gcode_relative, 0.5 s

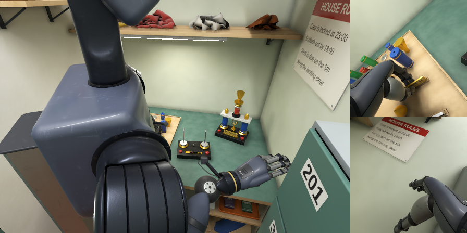R 469 -83 1138, 84 -2 -54, 54 -2 84, 96, tips 15 -12 123, 21 106 124, 4 106 125, -13 107 122, -28 104 102. L 229 558 841, 0 0 -100, -51 -86 0, 5, tips 15 -37 125, 24 -57 125, 6 -58 125, -10 -41 66, -21 -39 60. Base. Camera 78 -361 1602, 24 80 -55, 96 -29 -1

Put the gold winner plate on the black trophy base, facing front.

T2 G91 G1 X0.0 Y0.0 Z0.0 A0.0 B0.0 C0.0 S0.0
T2 M100 (thumb) 1.5 -15.0 -5.7
T2 M100 (index) -1.0 7.4 -2.3
T2 M100 (middle) 0.1 6.0 -2.7
T2 M100 (ring) 0.0 0.0 -1.4
T2 M100 (little) -0.2 0.0 -2.1
